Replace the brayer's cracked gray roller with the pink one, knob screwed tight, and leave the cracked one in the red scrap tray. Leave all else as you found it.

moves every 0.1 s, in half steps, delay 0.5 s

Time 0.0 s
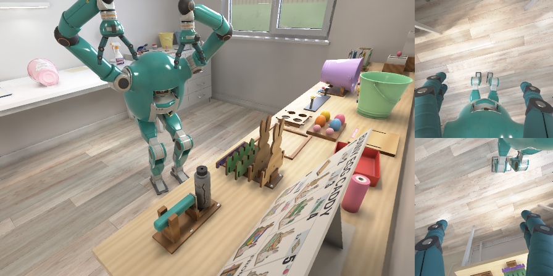C530 R404548500500600500584500554126t500425646i512574647m488574647e344527524 L478560530500600500416500446126t500575645i512426647m488426647e522531582

hold
B502500500
B508499500
B516499500
B524498500
B532498500
B539498500
B545497500
B551496500
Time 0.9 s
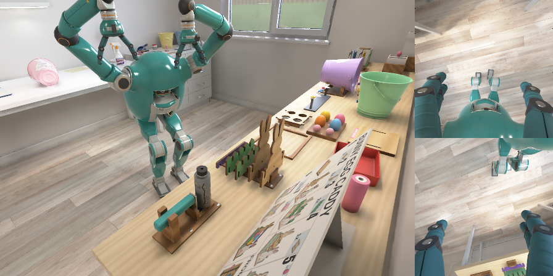C530 R406548496500600500584500554126t500425646i512574647m488574647e345527521 L480560526500600500416500446126t500575645i512426647m488426647e523531580

B556496500
B561496500
B564496501
B567495501
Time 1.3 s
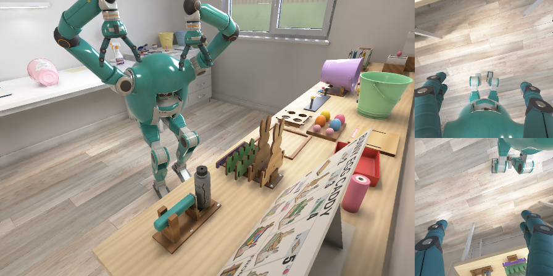C530 R414548483500600500584500554126t500425646i512574647m488574647e353527507 L487560513500600500416500446126t500575645i512426647m488426647e532531565

B569495500
B570495500
B570495500
B569495500
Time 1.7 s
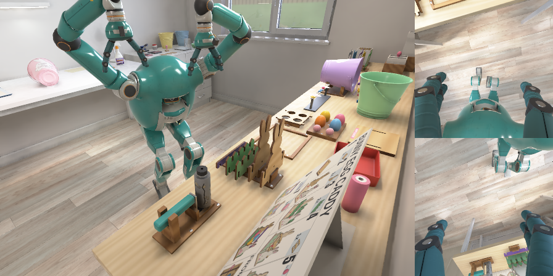C530 R427548460500600500584500554126t500425646i512574647m488574647e367527484 L500560490500600500416500446126t500575645i512426647m488426647e545531542

B566496500
B564496500
B561496500
B556496500
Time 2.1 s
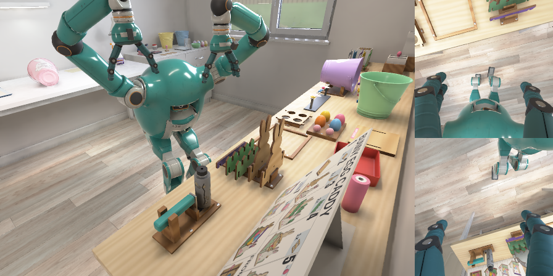C530 R444548429500600500584500554126t500425646i512574647m488574647e382527457 L518560459500600500416500446126t500575645i512426647m488426647e560531515

B551496500
B545497500
B538498500
B531498500
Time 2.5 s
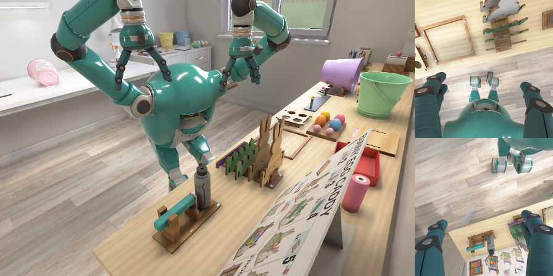C530 R458549405500600500584500554126t500425646i512574647m488574647e396527432 L531560435500600500416500446126t500575645i512426647m488426647e574531490

B524498501
B517499501
B509499500
hold
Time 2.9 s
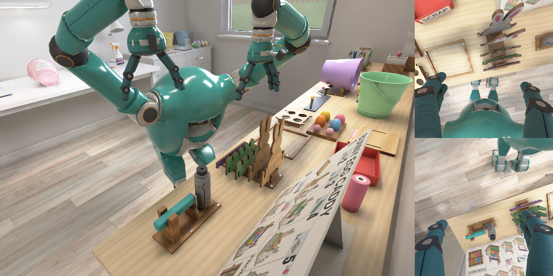C530 R467549389500600501584500554126t500425646i512574647m488574647e406527414 L541560418500600500416500446126t500575645i512426647m488426647e584531473

hold
hold
hold
hold
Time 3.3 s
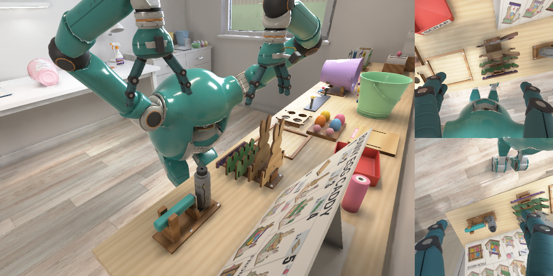C530 R471549383499600501584500555126t500425646i512574647m488574647e410527407 L544560413500600500416500446126t500575645i512426647m488426647e588531466

hold
hold
R504502498500508500500t500508500i500492500m500492500 L491502499497508501500t500492500i500509500m500509500
R507506495500518500500t500512500i500488500m500488500 L479502500492518502500t500488500i500512500m500512500
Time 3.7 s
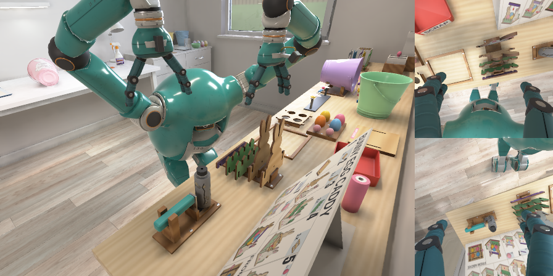C530 R470548383500600500584500554126t500425646i512574647m488574647e410527407 L544560413500600500416500446126t500575645i512426647m488426647e588531466

R513514489500532500500t500511500i500489500m500489500 L462504499484534504500t500489500i500511500m500511500
R518520485500548500500t500509499i500490499m500490499e512498495 L447506500475548507500t500491499i500511499m500511499
R523522481500558500500t500507500i500489500m500489500e516500488 L436508500470556504500t500493500i500511500m500511500
R526524478500564500500t500506500i500489500m500489500e517504482 L433512496467560502500t500494500i500511500m500511500
R527526477500568500500t500506500i500488500m500488500e518504480 L436520486466564499500t500494500i500512500m500512500e510532475
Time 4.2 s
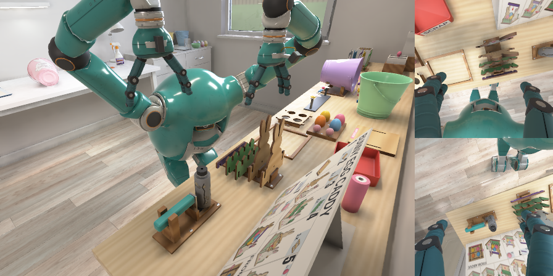C530 R471549383500600500586500551122t500429646i512569647m488569647e410526407 L542561413500600499414499449122t500571646i512431647m488431647e588531466

R527526477500568500500t500507500i500489500m500489500e517506482 L448526475465562496500t500493500i500512500m500512500e512544470
R527526477498568499500t500507500i500489500m500489500e517506482 L457532466465556493500t500492500i500512500m500512500
R526526478498568499500t500508500i500488500m500488500e516508479 L466534467467548493500t500492500i500505500m500505500
R526526478501568498500t500508500i500488500m500488500e518508480 L477524475475534495500t500491500i500504500m500504500
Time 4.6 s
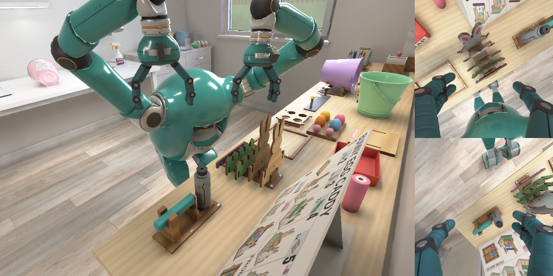C530 R475553379499600500599500516096t500441646i512555647m488555647e414526405 L530562412493598481402490485096t500559646i512445647m488445647e590533465

R526526478501568498500t500509500i500488500m500488500e520508481 L487516483484522495500t500491500i500502500m500502500
R528524479500566500500t500509500i500495500m500495500e520508481 L493506492492510498500t500501500
R526524478498568499500t500510500i500495500m500495500e521506484 L498502499t500491499i500511499m500511499
R526526478498568499500t500512500e520506486 Lt500498500i500502500m500502500
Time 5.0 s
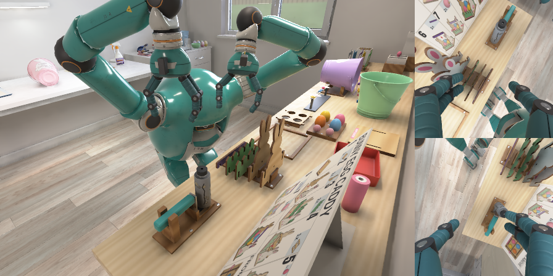C530 R481559374499600500593501464076t500449646i512542647m488542647e418527401 L519568406484591461405497532075t500551646i512459647m488459647e592541460

R526526478500568500500t500503499i500496499m500496499e522508485 Lt500487498i500508499m500508499
R528526479500568500500t500511498i500490498m500490498e523512481 Lt500499500i500496500m500496500
R525528480500566500500t500503500i500498500m500498500e521514480 Li500496500m500496500
R520532481501556498500t500510498i500494499m500494499e513514482
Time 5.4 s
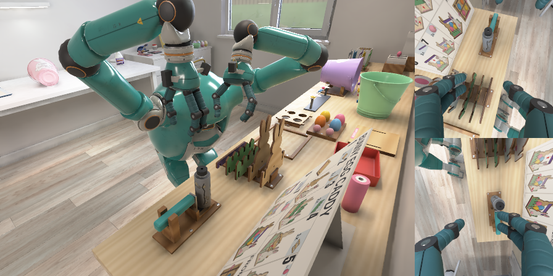C530 R487565370500600501564501423054t500460646i512531647m488531647e422529397 L516571403480587454411503545066t500544646i512461647m488461647e592543459

R517534487499542497500t500500501i500505501m500505501e506510490
R509532492498524499500 Lt500501500
R504526498t500497501
R500516500i500502500m500502500
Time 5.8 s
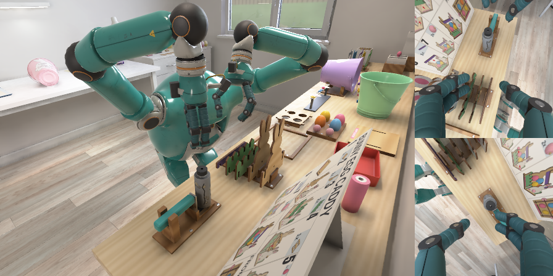C530 R493571364499600500511500401035t500471645i512523646m488523646e428531393 L516571403480587454411503545055t500537645i512465646m488465646e593543459

hold
hold
hold
R498508499t500502500i500498500m500498500
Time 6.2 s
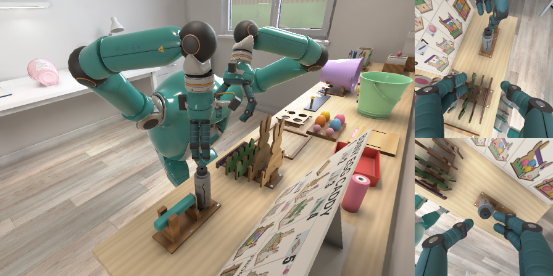C530 R496577362500600500491500400038t500472645i512527647m488527647e428533392 L516571403480587454411503545059t500539645i512463646m488463646e593543459

R494522499t500506498i500495499m500495499
R492536498t500503500i500498500m500498500
R492544498t500508498i500494499m500494499
R495538497t500501500i500499500m500499500
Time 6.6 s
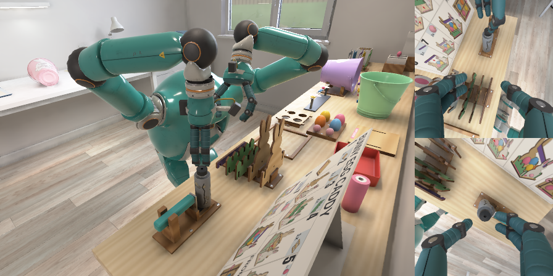C530 R496579363500600500491500400040t500471645i512528647m488528647e428533392 L516571403480587454411503545059t500539645i512463646m488463646e593543459

R497526498t500498501i500501501m500501501
R498514499i500502501m500502501
hold
hold
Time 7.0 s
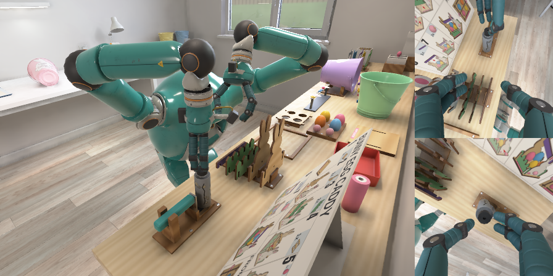C530 R494587362500600500491500400029t500477644i512523646m488523646e426535390 L516571403480587454411503545059t500539645i512463646m488463646e593543459

hold
Rt500501500i500499500m500499500
R503498499t500504500i500495500m500495500
Rt500505500
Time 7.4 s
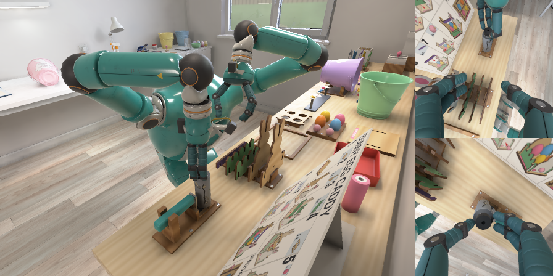C530 R494590362500600500491500400033t500474646i512524647m488524647e425536390 L516571403480587454411503545059t500539645i512463646m488463646e593543459

Rt500505500i500495500m500495500
Rt500501500i500494500m500494500
Ri500494500m500494500
Rt500499500i500494500m500494500
Ri500500499m500497500
Rt500512496i500492497m500493497
Rt500523490i500485493m500486493
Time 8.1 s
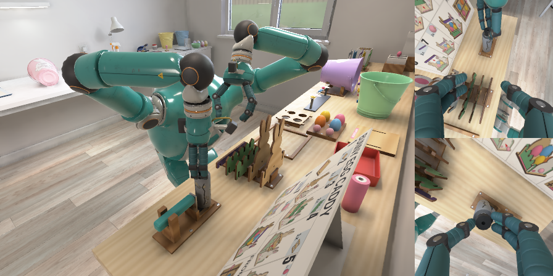C530 R494589362500600500491500400023t500478646i512519647m488519647e425536390 L516571403480587454411503545059t500539645i512463646m488463646e593543459

Rt500526488i500481492m500482492
Rt500520492i500484494m500486494
hold
hold
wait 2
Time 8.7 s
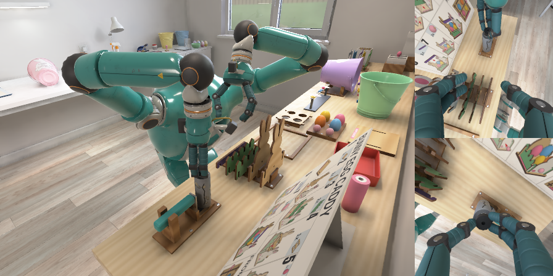C530 R494589362500600500491500400018t500480645i512516646m488514646e425536390 L516571403480587454411503545059t500539645i512463646m488463646e593543459

R500500500500492500500
R500500500500484500500
R497500501500472500500
R498500499500460500500t500521490i500482492m500484493
R500500500500442500500t500524489i500480491m500482492
R500498500500428500500t500527487i500478490m500481491
R500500500500422500500
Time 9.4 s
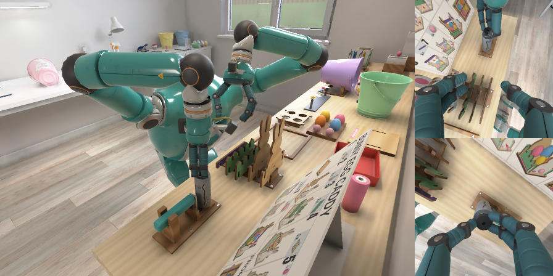C530 R494590362500600500495500400018t500480645i512516646m488514646e425536389 L516571403480587454411503545059t500539645i512463646m488463646e593543459

R500500500500428500500
R500498500500456500500
R500498500500484500500
hold
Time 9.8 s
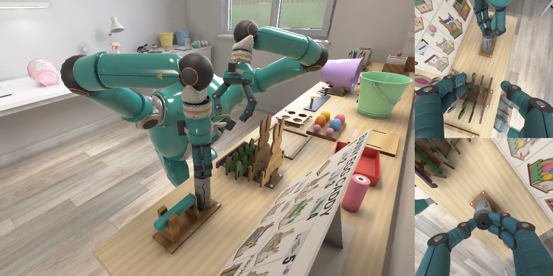C530 R494590362500600500537500407017t500481645i512516646m488513646e424538388 L516571403480587454411503545059t500539645i512463646m488463646e593543459

hold
hold
hold
hold
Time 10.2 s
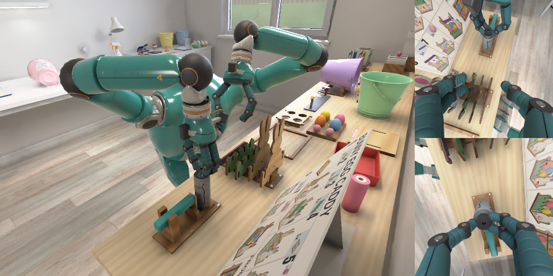C530 R494589362501600500566500425017t500481645i512516646m488513646e424539387 L516571403480587454411503545059t500539645i512463646m488463646e593543459

R499498502
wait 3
R500498500500484500500t500522490i500481492m500485493
R500498500499464502500t500519492i500483493m500487495
R500498500499436502500t500517493i500485494m500489495
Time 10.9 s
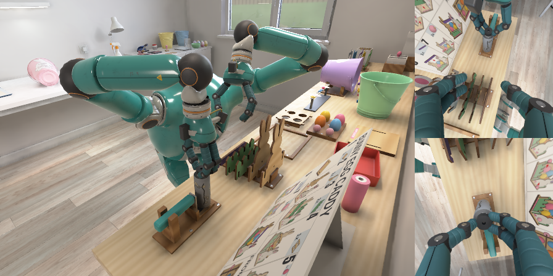C530 R494589362501600500567500425017t500481645i512516646m488513646e424539387 L516571403480587454411503545059t500539645i512463646m488463646e593543459

R500498500500410500500t500516494i500486495m500490496
R498500499500398500500t500514495i500487495m500491497e500516488
R499500497499396502500
R501500498499396502500t500513495m500492497
R501500498500396500500i500488496
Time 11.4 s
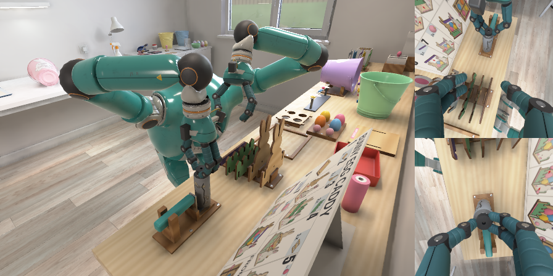C530 R494589362500600500584500446017t500480645i512516646m488514646e424539387 L516571403480587454411503545059t500539645i512463646m488463646e593543459

R499498497500396500500
R499500497500396500500t500512496
R499500497499396502500
R498500499497396501500
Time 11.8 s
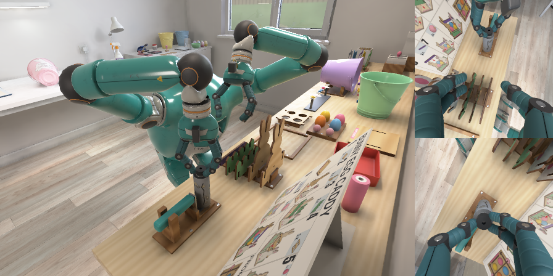C530 R494589362500600500599500511018t500480645i512516646m488514646e424542385 L516571403480587454411503545059t500539645i512463646m488463646e593544459

R498500499498396499500e499514490
R499500497500396500500
R499500497500398500500
R501500498497398501500
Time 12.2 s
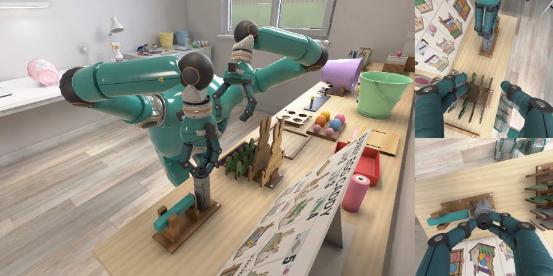C530 R494589362500600501562499579018t500480645i512517647m488514646e424544384 L516571403480587454411503545059t500539645i512463646m488463646e593544459

R501502498497396501500
R500502500500402500500t500509497i500491497m500494498
R498502499500440500500t500503499i500497499m500498499
R499500497500488500500t500499500i500501500m500501500
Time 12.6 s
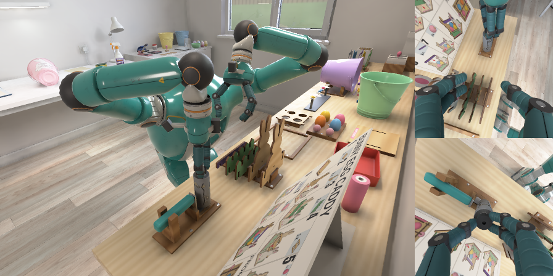C530 R494589362500600501488499599018t500481645i512517647m488515646e424546382 L516571403480587454411503545059t500539645i512463646m488463646e593543459

R499500497500544500500t500498500i500502500m500502500
R498502496500590500500t500497500i500503500m500503500e497500501
R497502498500608500500t500496500i500504500m500504500
R498500499500610500500t500496500i500506500m500507500
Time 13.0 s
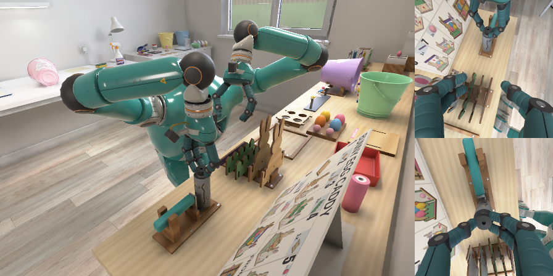C530 R495589362500600501426500567018t500480645i512517647m488515646e425547382 L516571403480587454411503545059t500539645i512463646m488463646e593543459

R500498500500608500500t500499500m500507500
R499500502500610500500i500503500m500504500
R499500502500612500500m500501500
R499500502501610498500m500499500e498496503
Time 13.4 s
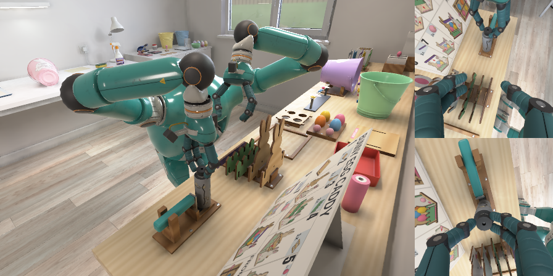C530 R494589361500600500459500591025t500477646i512519647m488518647e424546382 L516571403480587454411503545059t500539645i512463646m488463646e593543459

R500500500501610498500
R498500499502610501500
R499498502502610501500
R501500503500610500500
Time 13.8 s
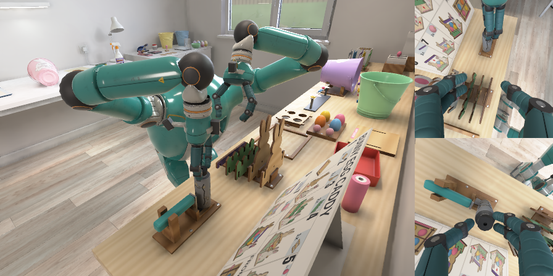C530 R494589361500600500549500587032t500475646i512524647m488525647e424544384 L516571403480587454411503545059t500539645i512463646m488463646e593543459

R500500500500610500500
R500500500501610498500e501494503
R501500503500610500500
R501502503500610500500
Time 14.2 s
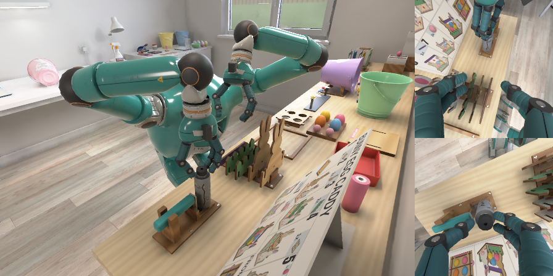C530 R494589361500600500595500532032t500475646i512524647m488524647e424542385 L516571403480587454411503545059t500539645i512463646m488463646e593544459

R502500501500610500500
R500500500501610498500
R500500500501610498500
R502500501502610501500e504494505
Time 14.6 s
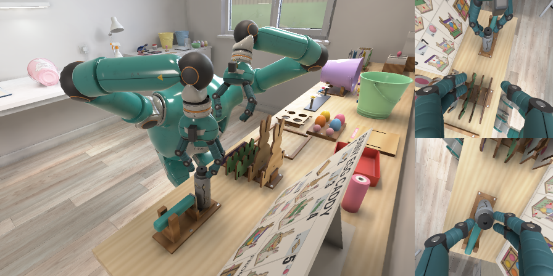C530 R494589362500600500588500452032t500475646i512524647m488524647e424540387 L516571403480587454411503545059t500539645i512463646m488463646e593543459

R503500499502608501500e504502498
R501500498500610500500
R500500500500612500500e498502499
R500498500500610500500 L500500500
